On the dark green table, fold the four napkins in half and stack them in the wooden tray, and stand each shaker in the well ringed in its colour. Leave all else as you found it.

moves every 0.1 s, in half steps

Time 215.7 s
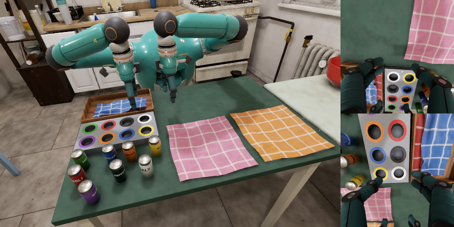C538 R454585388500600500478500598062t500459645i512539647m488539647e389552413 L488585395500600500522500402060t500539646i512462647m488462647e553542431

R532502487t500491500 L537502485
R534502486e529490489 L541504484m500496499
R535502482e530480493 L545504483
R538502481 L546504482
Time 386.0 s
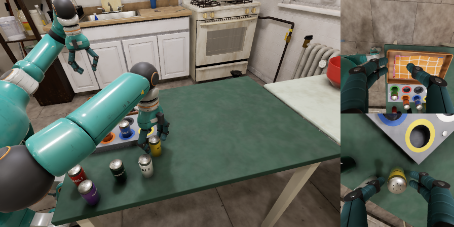C538 R475604352500600500556500583052t500465645i512534646m488534647e434554289 L396574438500600500598500519040t500529645i512472647m488472646e350549488

Re500496500
hold
hold
R500502500
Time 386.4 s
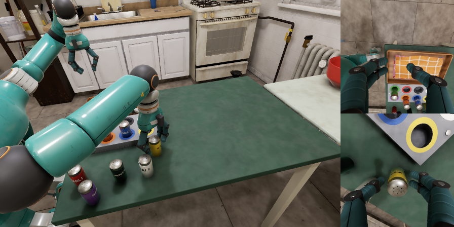C538 R475606352500600500556500583052t500465645i512534646m488534647e433554289 L396574438500600500598500519040t500529645i512472647m488472646e350548488

Rt500505500i500496500m500495500
hold
Rt500505500i500496500m500495500
Rt500505500i500496500m500495500
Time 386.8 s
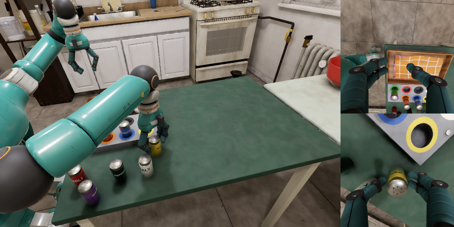C538 R475606352500600500556500583045t500469645i512531646m488530647e433554289 L396574438500600500598500519040t500529645i512472647m488472646e350548488

Rt500505500i500496500m500495500
Rt500505500i500496500m500495500
Rt500505500i500496500m500495500
Rt500505500i500496500m500495500
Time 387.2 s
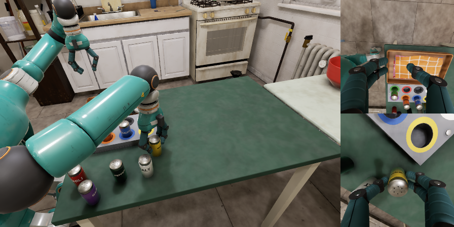C538 R475606352500600500556500583034t500475645i512526646m488525647e433554289 L396574438500600500598500519040t500529645i512472647m488472646e350548488

Rt500499500i500496501m500499500
Rt500499500i500496501
Rt500506498i500498499m500495498
Rt500512497i500496498m500492498
Rt500512497m500492498
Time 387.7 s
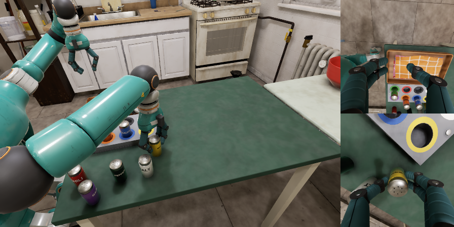C538 R475606352500600500556500583031t500476645i512524646m488524647e433554289 L396574438500600500598500519040t500529645i512472647m488472646e350548488

Ri500495498
Ri500494498m500491497
hold
Rt500510497
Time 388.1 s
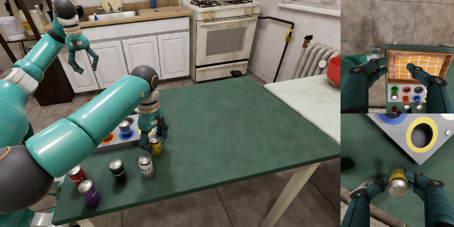C538 R475606352500600500556500583030t500476645i512524646m488524647e433554289 L396574438500600500598500519040t500529645i512472647m488472646e350548488

hold
Rt500511497m500490498
R500496500i500493499
R500488500i500493498
R499480502t500511496m500489497
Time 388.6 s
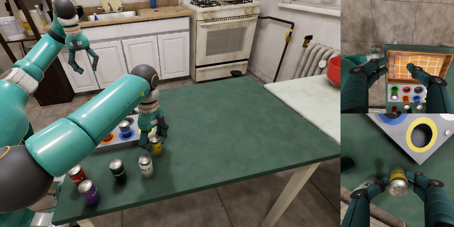C538 R475605352500600500556500583030t500477645i512524646m488524647e433553289 L396574438500600500598500519040t500529645i512472647m488472646e350548488

R499476502i500492498
R500474500t500512496
R500472500t500513496i500491498m500488497
R499470504
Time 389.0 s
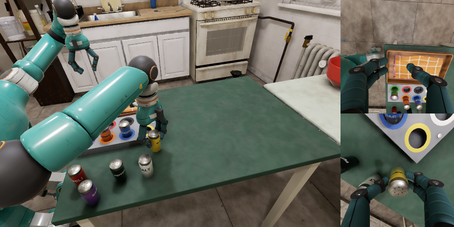C538 R474600352500600500556500583030t500477645i512524646m488524647e433551290 L396574438500600500598500519040t500529645i512472647m488472646e350548488

R496468511
R491472520
R487476527
R486482531
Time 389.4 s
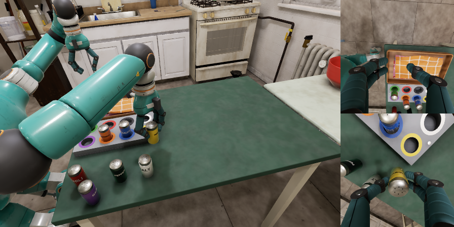C538 R473594355500600500556500583030t500477645i512524646m488524647e432549294 L396574438500600500598500519040t500529645i512472647m488472646e350548488

R484488535
R481494538
R482496536e496488526
R482500536
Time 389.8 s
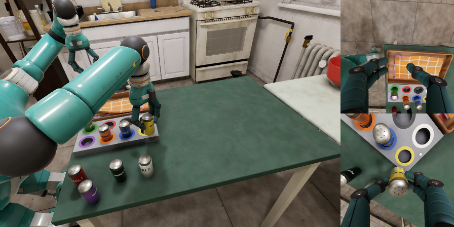C538 R469592363500600500556500583030t500477645i512524646m488524647e432547300 L396574438500600500598500519040t500529645i512472647m488472646e350549488

R484502537
R485504533
R487506527
R489508520
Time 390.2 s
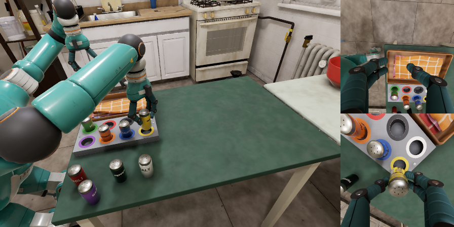C538 R465593371500600500556500583030t500477645i512524646m488524647e432547305 L396574438500600500598500519040t500529645i512472647m488472646e350549488

R493514515
R494518511
R497520508
R499514504
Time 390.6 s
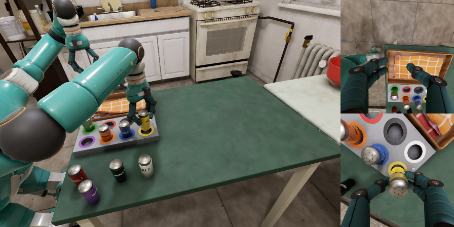C538 R464596374500600500556500583030t500477645i512524646m488524647e432549307 L396574438500600500598500519040t500529645i512472647m488472646e350549488

hold
R500500500
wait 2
R498502499
R496506499
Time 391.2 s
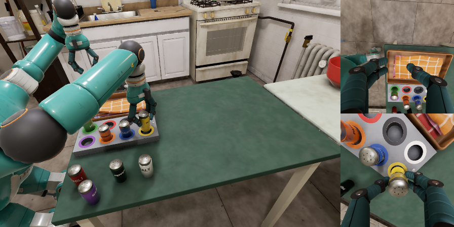C538 R464597374500600500556500583030t500477645i512524646m488524647e432549307 L396574438500600500598500519040t500529645i512472647m488472646e350549488

R499506497
R501506498
R500508500
R497510501
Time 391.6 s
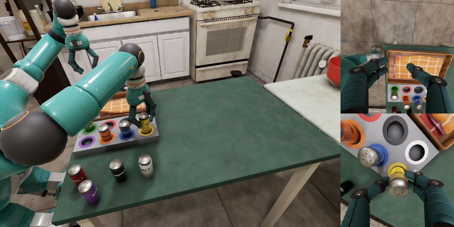C538 R464599374500600500556500583030t500477645i512524646m488524647e433550306 L396574438500600500598500519040t500529645i512472647m488472646e350549488

R498510499
R500512500
R500512500
R500512500
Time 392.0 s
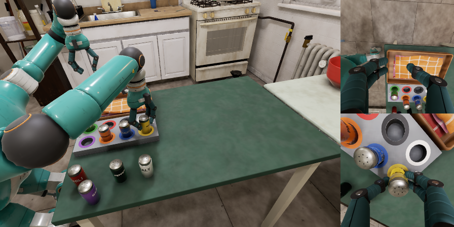C538 R464602374500600500556500583030t500477645i512524646m488524647e433551305 L396574438500600500598500519040t500529645i512472647m488472646e350549488

R500512500
R500510500
R500508500
R500506500
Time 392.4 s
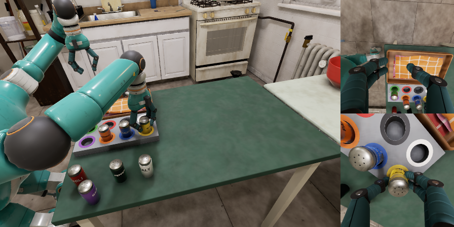C538 R464604374500600500556500583030t500477645i512524646m488524647e434553305 L396574438500600500598500519040t500529645i512472647m488472646e350549488

R500504500
hold
hold
Rt500506498i500495498m500494498
Rt500501500i500499500m500499500
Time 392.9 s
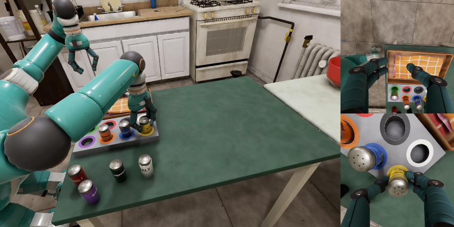C538 R464604374500600500556500583030t500476645i512524646m488524647e434553305 L396574438500600500598500519040t500529645i512472647m488472646e350549488

Rt500499500i500502500m500502500
Rt500498500i500503500m500503500
Rt500497500i500504500m500504500
Rt500492500i500508500m500508500
